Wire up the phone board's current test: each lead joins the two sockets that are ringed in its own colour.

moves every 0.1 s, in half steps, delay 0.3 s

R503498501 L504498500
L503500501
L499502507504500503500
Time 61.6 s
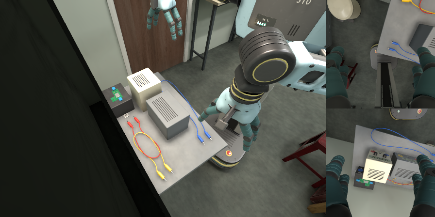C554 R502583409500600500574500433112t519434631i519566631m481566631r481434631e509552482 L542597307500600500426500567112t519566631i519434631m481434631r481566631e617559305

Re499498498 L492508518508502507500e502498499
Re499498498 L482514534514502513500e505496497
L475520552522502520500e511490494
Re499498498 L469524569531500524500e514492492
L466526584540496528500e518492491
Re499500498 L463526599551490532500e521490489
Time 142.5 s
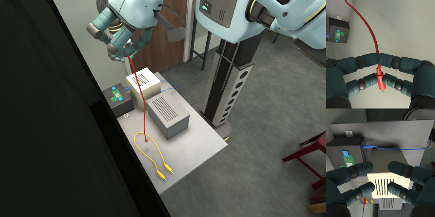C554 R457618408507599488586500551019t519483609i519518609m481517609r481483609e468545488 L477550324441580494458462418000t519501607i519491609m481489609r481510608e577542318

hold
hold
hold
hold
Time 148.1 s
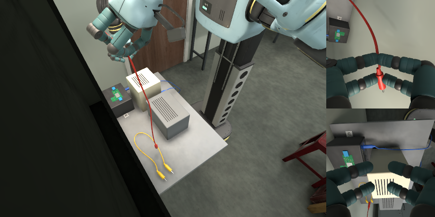C554 R457618408507599488586500551019t519483609i519518609m481517609r481483609e468545488 L477550324441580494458462418000t519501607i519491609m481489609r481510608e577542318

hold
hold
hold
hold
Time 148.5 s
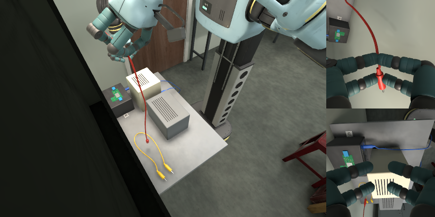C554 R457618408507599488586500551019t519483609i519518609m481517609r481483609e468545488 L477550324441580494458462418000t519501607i519491609m481489609r481510608e577542318

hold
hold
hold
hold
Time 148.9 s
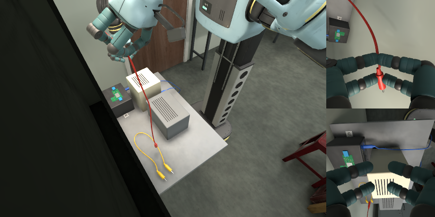C554 R457618408507599488586500551019t519483609i519518609m481517609r481483609e468545488 L477550324441580494458462418000t519501607i519491609m481489609r481510608e577542318

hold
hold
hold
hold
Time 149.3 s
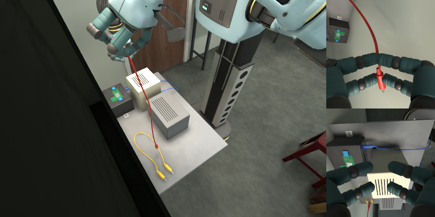C554 R457618408507599488586500551019t519483609i519518609m481517609r481483609e468545488 L477550324441580494458462418000t519501607i519491609m481489609r481510608e577542318

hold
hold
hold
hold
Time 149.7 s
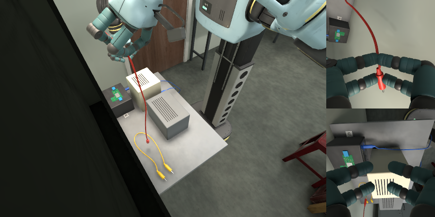C554 R457618408507599488586500551019t519483609i519518609m481517609r481483609e468545488 L477550324441580494458462418000t519501607i519491609m481489609r481510608e577542318

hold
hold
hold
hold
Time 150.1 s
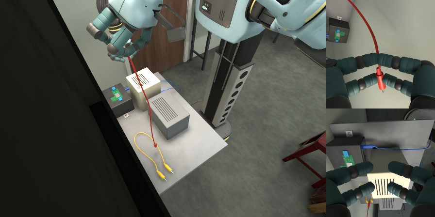C554 R457618408507599488586500551019t519483609i519518609m481517609r481483609e468545488 L477550324441580494458462418000t519501607i519491609m481489609r481510608e577542318

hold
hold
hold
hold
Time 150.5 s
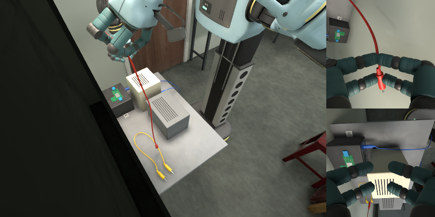C554 R457618408507599488586500551019t519483609i519518609m481517609r481483609e468545488 L477550324441580494458462418000t519501607i519491609m481489609r481510608e577542318

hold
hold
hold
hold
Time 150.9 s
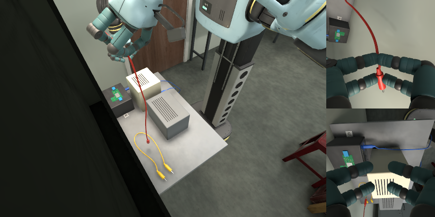C554 R457618408507599488586500551019t519483609i519518609m481517609r481483609e468545488 L477550324441580494458462418000t519501607i519491609m481489609r481510608e577542318

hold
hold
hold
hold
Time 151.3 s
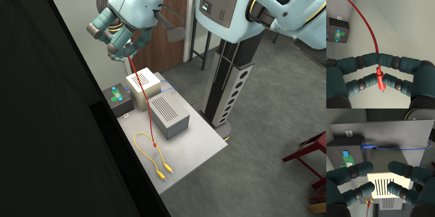C554 R457618408507599488586500551019t519483609i519518609m481517609r481483609e468545488 L477550324441580494458462418000t519501607i519491609m481489609r481510608e577542318

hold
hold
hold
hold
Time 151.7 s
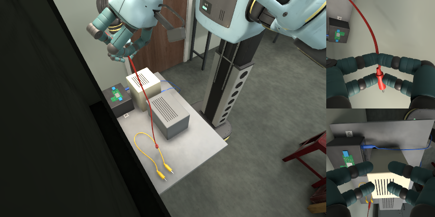C554 R457618408507599488586500551019t519483609i519518609m481517609r481483609e468545488 L477550324441580494458462418000t519501607i519491609m481489609r481510608e577542318

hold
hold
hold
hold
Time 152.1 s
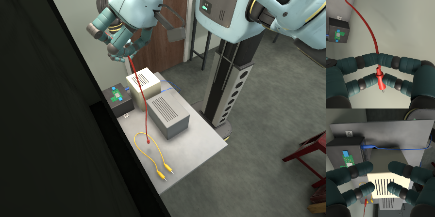C554 R457618408507599488586500551019t519483609i519518609m481517609r481483609e468545488 L477550324441580494458462418000t519501607i519491609m481489609r481510608e577542318

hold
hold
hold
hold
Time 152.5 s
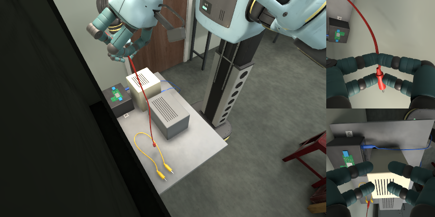C554 R457618408507599488586500551019t519483609i519518609m481517609r481483609e468545488 L477550324441580494458462418000t519501607i519491609m481489609r481510608e577542318

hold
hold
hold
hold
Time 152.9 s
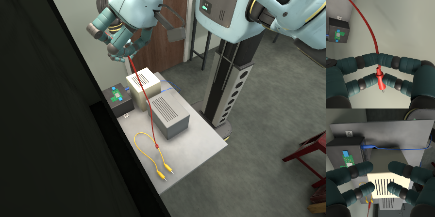C554 R457618408507599488586500551019t519483609i519518609m481517609r481483609e468545488 L477550324441580494458462418000t519501607i519491609m481489609r481510608e577542318

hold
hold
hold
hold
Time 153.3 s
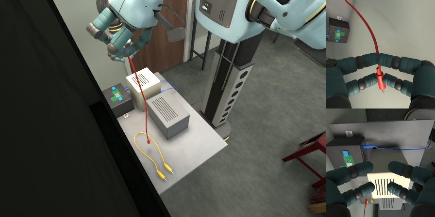C554 R457618408507599488586500551019t519483609i519518609m481517609r481483609e468545488 L477550324441580494458462418000t519501607i519491609m481489609r481510608e577542318

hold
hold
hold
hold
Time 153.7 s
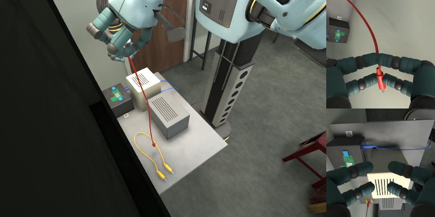C554 R457618408507599488586500551019t519483609i519518609m481517609r481483609e468545488 L477550324441580494458462418000t519501607i519491609m481489609r481510608e577542318

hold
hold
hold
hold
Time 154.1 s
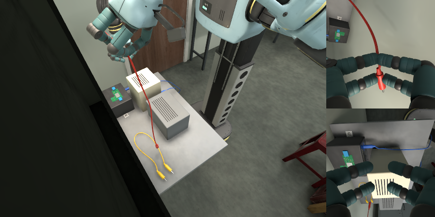C554 R457618408507599488586500551019t519483609i519518609m481517609r481483609e468545488 L477550324441580494458462418000t519501607i519491609m481489609r481510608e577542318

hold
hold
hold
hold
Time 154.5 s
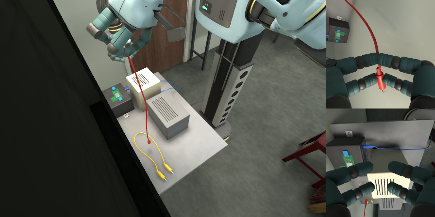C554 R457618408507599488586500551019t519483609i519518609m481517609r481483609e468545488 L477550324441580494458462418000t519501607i519491609m481489609r481510608e577542318

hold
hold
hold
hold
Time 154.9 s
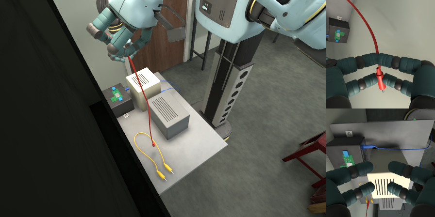C554 R457618408507599488586500551019t519483609i519518609m481517609r481483609e468545488 L477550324441580494458462418000t519501607i519491609m481489609r481510608e577542318

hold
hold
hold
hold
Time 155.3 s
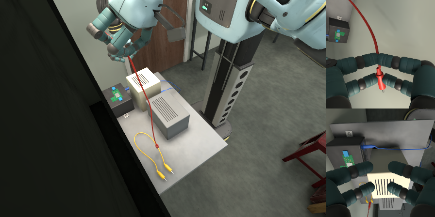C554 R457618408507599488586500551019t519483609i519518609m481517609r481483609e468545488 L477550324441580494458462418000t519501607i519491609m481489609r481510608e577542318

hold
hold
L503498501
L512502498
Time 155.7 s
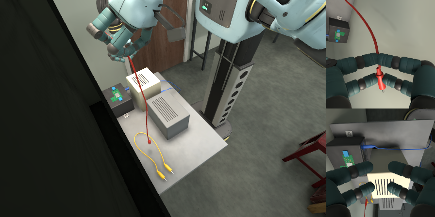C554 R457618408507599488586500551019t519483609i519518609m481517609r481483609e468545488 L477550324441580494458462418000t519501607i519491609m481489609r481510608e577542318

L522504495
L537508489500498500500e535504493
L547512486502498499500
L556514481
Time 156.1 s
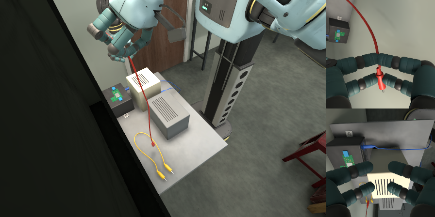C554 R457618408507599488586500551019t519483609i519518609m481517609r481483609e468545488 L478550324441580494458462418000t519501607i519491609m481489609r481510608e577542318

L559514482501498497500
L560514481501498497500
L558514480501496497500
L558516480
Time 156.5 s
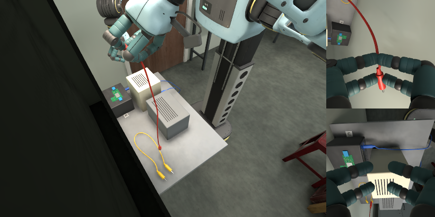C554 R457618408507599488586500551019t519483609i519518609m481517609r481483609e468545488 L485552321441580494459463417000t519501607i519491609m481489609r481510608e584543317

L559516482501496497500
L560520484502496495500
L559524487502494492500
L556534490505490488500
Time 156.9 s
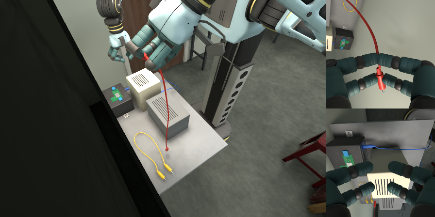C554 R457618408507599488586500551019t519483609i519518609m481517609r481483609e468545488 L494554318442581493460463416000t519501607i519491609m481489609r481510608e592546316

L553546497508486482500
L553556506513480477500
L555564514514476472500
L564570522519470467500
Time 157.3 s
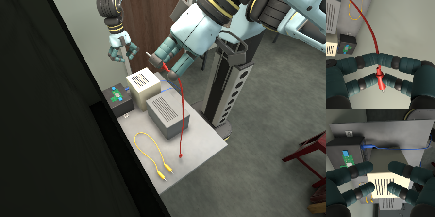C554 R457618408507599488586500551019t519483609i519518609m481517609r481483609e468545488 L503559315445583492461466414000t519501607i519491609m481489609r481510608e599549316

R504500500 L574576528522466461500
R516502483496500497500 L584580534527464458500
R531506461491500496500 L589580539531464456500
R551510434485500492500 L591580540534464457500
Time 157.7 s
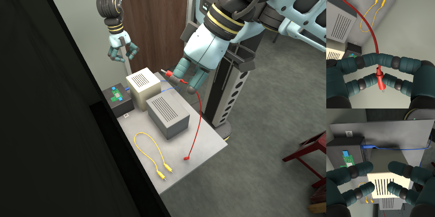C554 R457618408507599488586500551019t519483609i519518609m481517609r481483609e468545488 L512569317459591493469479407000t519501607i519491609m481489609r481510608e603551316

R568514411481498490500 L591582542535466459500
R579516394477498487500e503520437 L585588545537468462500
R585518387476498485500 L577596550537470467500
R588518385474498485500 L564608556537472476500
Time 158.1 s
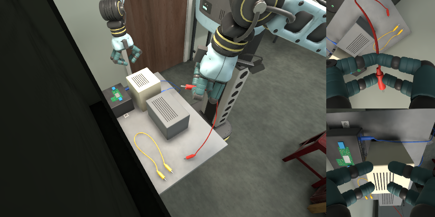C554 R460619403509598485586500551019t519483609i519518609m481517609r481483609e468546485 L524580322477597501483497401000t519501607i519491609m481489609r481510608e608554317

R588518385474498485500 L552618563535474481500
R588518385474498485500 L541624569535474488500
R588518385474500485500 L534626572532476492500
R588518385474500485500 L532628572532476496500
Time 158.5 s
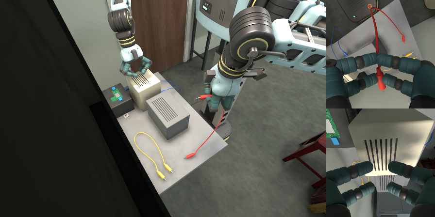C554 R474622383517595473585500553019t519483609i519518609m481517609r481483609e468550474 L537597330495598519503520402000t519501607i519491609m481489609r481510608e614558319

R588518385474500485500 L529630571530476500500
R588518385474498485500 L523630572527476504500
R586520386475498486500 L513630575523478508500
R584524389475498486500 L501630579518478513500
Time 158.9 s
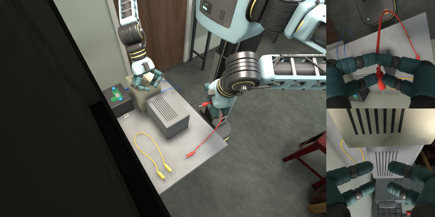C554 R488625365525589461585499553019t519483609i519518609m481517609r481483609e471556462 L542617341496593536517536408000t519501607i519491609m481489609r481510608e621560321

R576530400477500487500 L489628581512478518500
R555542430 L478626582509476520500
R532552462488502495500 L473620576505478522500
R514550488 L469596557502484517500e438530477
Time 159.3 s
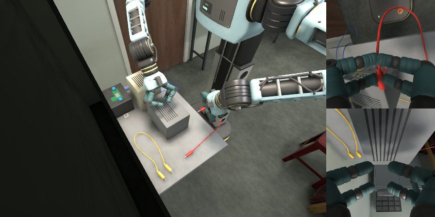C554 R501628347533581451584499555019t519483609i519518609m481517609r481483609e478564450 L544638353487588546526548416000t519501607i519491609m481489609r481510608e622561322

R504540498 L468566533
R501528502 L475536513
R501522502500500500500 L486516503499498503500
R502522504
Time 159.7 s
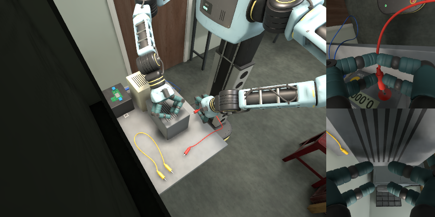C554 R507635340535577446584500554019t519483609i519518609m481517609r481483609e484572444 L540656363474584547531554421000t519501607i519491609m481489609r481510608e616566319

R500526504
hold
Rt500500502i500500502
Rt500500501i500499501m500497499r500503499
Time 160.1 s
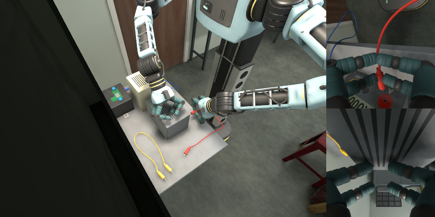C554 R507637339535577446584500554019t519483608i519517608m481517609r481483609e485574443 L538659364472584547531554421000t519501607i519491609m481489609r481510608e610567318

Rt500503499i500495498m500493496r500507496
Rt500505498i500491496m500490494r500510494
Rt500506498r500508494
R501522506m500496498r500503498
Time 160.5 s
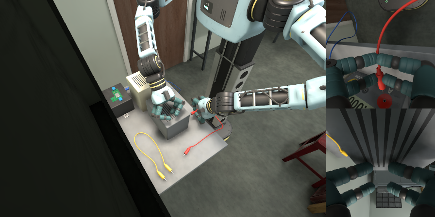C554 R507637339534577446584500554019t518482607i519518607m481516609r481484609e485574442 L537659364472584547531554421000t519501607i519491609m481489609r481510608e610567318

Rt500497503i500506505m500508505r500491505
Rt500496504 L497498504
Rt500495504
Rt501496505i500506504
